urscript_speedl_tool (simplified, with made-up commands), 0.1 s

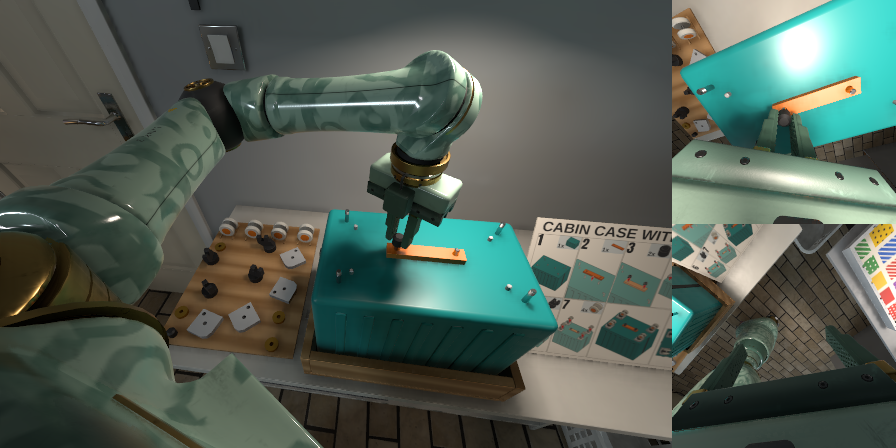R 515 123 -56, 0 100 0, 79 0 -62, 110. L 101 319 292, 0 100 0, 77 0 -64, 18. Base. Head 38 45. Camera 624, 0 71 71, 100 0 0

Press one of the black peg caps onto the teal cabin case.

right: speedl(in_tool([0.000, 0.000, 0.000, 0.00, 0.00, 0.00]), a=5)
right: rq_move(0)
left: speedl(in_tool([-0.001, 0.000, 0.047, 0.00, 0.00, 0.00]), a=5)
left: rq_move(255)
set_base([0.000, 0.000, 0.00])
set_head([0.00, 0.00])
